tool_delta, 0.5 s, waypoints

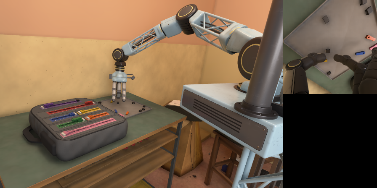R -114 417 1183, 2 99 -14, 13 -14 -98, 21, tips 0 -23 158, 30 124 157, 0 21 160, -30 124 157. Base. Camera 1184, 3 30 95, 100 -9 0

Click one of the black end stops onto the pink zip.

R500499506501500500500t500500500i500499501m500500500r500500500 B500500500
